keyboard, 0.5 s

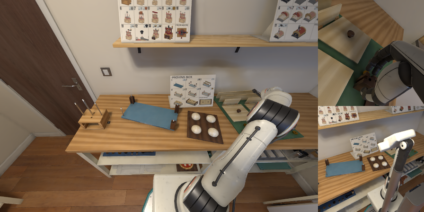R 797 642 528, 1 100 0, 99 -1 11, 48, tips 21 32 177, 34 101 178, 9 101 178, -14 57 94, -30 55 84. Base. Head 0 44. Camera 1615, 0 70 72, 100 0 0

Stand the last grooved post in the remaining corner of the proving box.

> f13 x5 thumb -1 4 0 index 0 -4 0 middle 0 -2 0
